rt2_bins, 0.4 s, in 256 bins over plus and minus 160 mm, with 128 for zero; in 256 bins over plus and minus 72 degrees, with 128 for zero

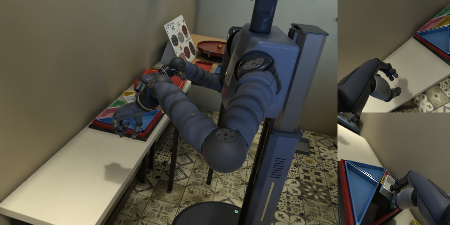R 456 -154 80, 34 22 -92, 77 50 40, 0, tips 15 40 124, 24 54 126, 6 54 126, -10 43 56, -22 42 51. L 446 224 128, 0 0 -100, -97 25 0, 23, tips 15 -28 125, 24 -66 125, 6 -66 125, -9 -40 66, -21 -39 60. Base. Camera 297 1106 679, 2 -89 -46, -99 -8 9

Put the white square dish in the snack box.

0 128 128 107 128 128 131 254 128 128 128 128 128 128 128 128 128 128 128 128 128 128 128 128 128 128 128 128 128 194 128 128 128 128 128 128 128 128 128 128 128 128 128 128 128 128 128 128
